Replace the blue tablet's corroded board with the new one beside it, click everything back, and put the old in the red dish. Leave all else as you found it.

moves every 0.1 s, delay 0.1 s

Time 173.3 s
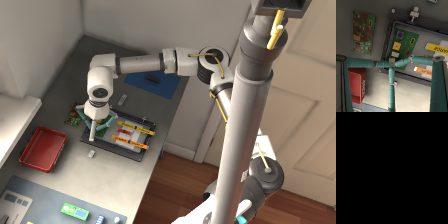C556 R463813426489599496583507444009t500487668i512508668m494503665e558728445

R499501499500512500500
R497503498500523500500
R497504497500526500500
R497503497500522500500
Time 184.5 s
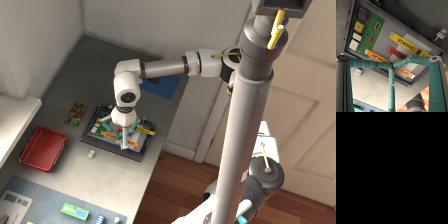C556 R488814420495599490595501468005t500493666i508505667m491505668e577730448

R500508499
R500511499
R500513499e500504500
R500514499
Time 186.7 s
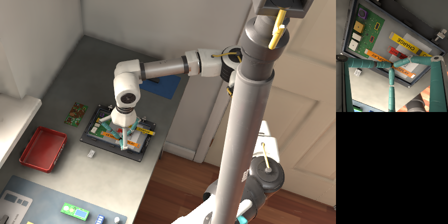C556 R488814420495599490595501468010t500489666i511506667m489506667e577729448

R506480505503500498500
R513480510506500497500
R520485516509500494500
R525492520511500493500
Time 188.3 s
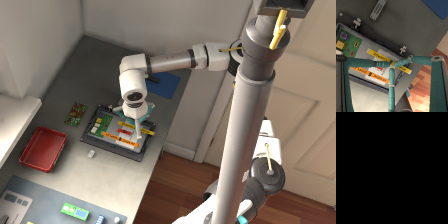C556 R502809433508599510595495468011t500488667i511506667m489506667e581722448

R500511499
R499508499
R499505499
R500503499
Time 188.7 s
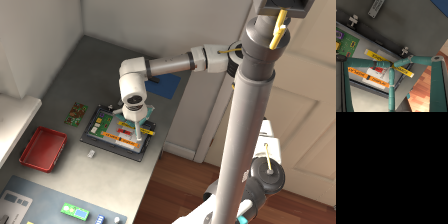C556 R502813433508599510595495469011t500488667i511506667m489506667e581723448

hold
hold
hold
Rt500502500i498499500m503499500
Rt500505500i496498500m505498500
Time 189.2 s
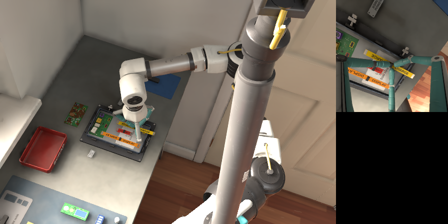C556 R503814433508599510595495469011t500488667i511506667m489506667e581724448

hold
Rt500501500i496498500m501500500
Rt500503498i495497497m505497497
Ri495497496m505497496
Rt500503498
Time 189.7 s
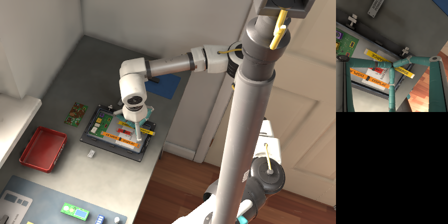C556 R503813433508599510595495469005t500492666i508505668m492505668e581724448

Rt500503498i494497496m507496496
R499497499t500504498
R498496499i493496495m508495495
R496495500t500505497i492496495m509495494
R493496501t500506497i491495495
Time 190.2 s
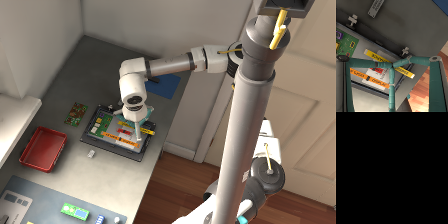C556 R502813433508599510595495469005t500492666i508505667m492505668e580723448

R490497502501500501500t500507496i491495494m510494493
R487498503
R484498504501500502500
R484498504501500503500
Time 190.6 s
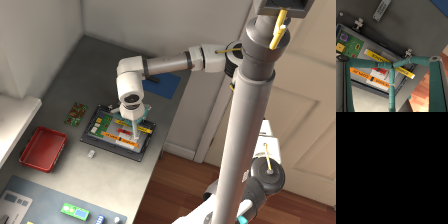C556 R499812434508599511595496469005t500492666i508505667m492505668e578723448

R486499504501500504500
R491499502
hold
hold
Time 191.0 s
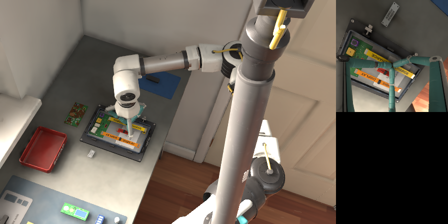C556 R494812436504599511595499468005t500492666i508505667m492505668e576724447

hold
hold
R500501499501500501500
R500503498501500503500
R500504498
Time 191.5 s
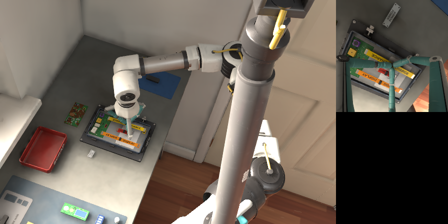C556 R494813436503599512595501469005t500492666i508505667m492505668e577724448

R501504498
R500504499
R500505499
R500507499i490495494m511494493
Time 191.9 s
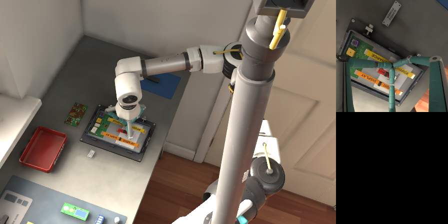C556 R494814436501599512595503469005t500492666i508505667m492505667e578725448

R500511499t500508495i488494493m512493492
R500513499t500509495i487493493m514492492
R500514499i486492493m514491492
Rt500509496i486492493
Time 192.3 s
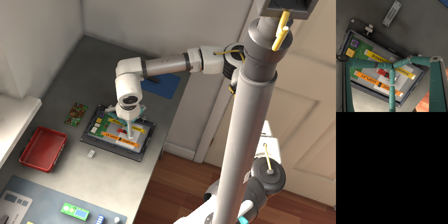C556 R493815436500599512595504468005t500493664i509506666m492506666e578725448

R501512499
R501508499
R501503498
R501499498
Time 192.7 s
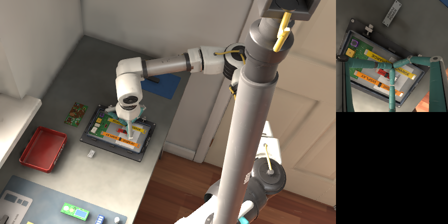C556 R494815436501599512595503469005t500493664i509505666m492506666e578726448

R501497498
R500497498
hold
Rt500509495i488494492m512493492
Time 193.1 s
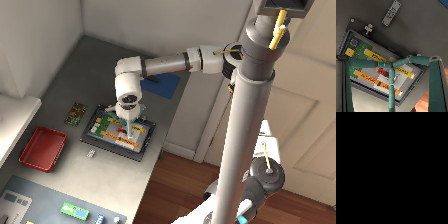C556 R494815436501599512595503469005t500492665i508505667m492505667e578725448

Rt500507497i490495494m510494494
hold
R500498499t500505497i493496495m508495495
Rt500502499i497498499m503498499
Rt500499500i501500500m499500500
Rt500498500i501501500m499501500
Ri502501500m498501500
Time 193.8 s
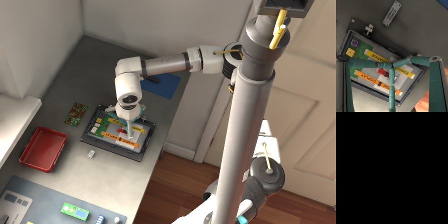C556 R494814436501599512595503469006t500492666i509505668m491505667e578725448

Rt500498500i502501500
R500498499t500498501
R500495498t500498501e501496500
R499490497
R497485490500500498500t500499501
R495481483499500497500t500499501
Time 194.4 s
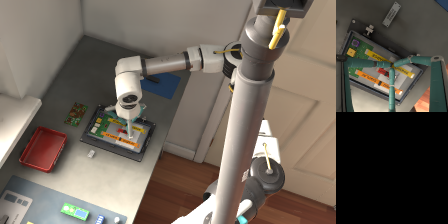C556 R494813436501599512595503469011t500489667i511506668m490506668e578724448

R493484480499500496500
R493490481499500496500
R496496487
R498498493
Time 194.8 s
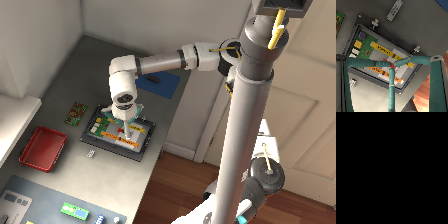C556 R492808430506599511595498469011t500488668i511506668m490506668e571721447

hold
hold
hold
R500504499
R501508499
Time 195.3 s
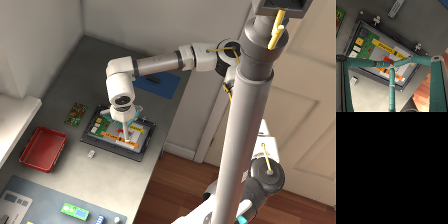C556 R492808429506599511595498469011t500488668i511506668m490506668e571721447

R501512499
R500512499
R500510499
R500508499
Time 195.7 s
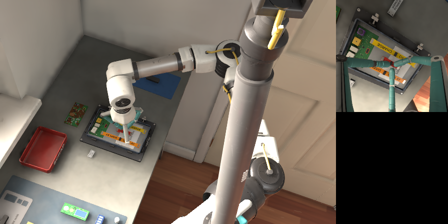C556 R492812429506599511595497469011t500488668i511506668m490506668e571723447

R500506499
hold
R500501499
hold
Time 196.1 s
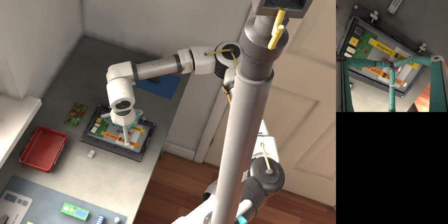C556 R492814429506599511595497469011t500488668i511506668m490506668e571724447

hold
Rt500505500i495497500m504497500
hold
Rt500505500m504497500
Rt500502498i497498497m503498497
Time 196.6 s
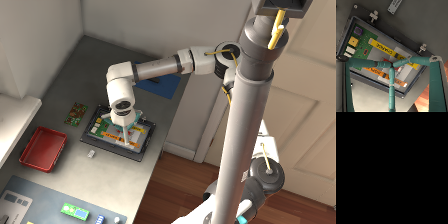C556 R492814429506599511595498469006t500491668i508505669m491505668e571724447

Rt500503497i494497495m506497495
Rm505497496
Rt500503498m506497497
R500498498t500504498i493497496m506497497
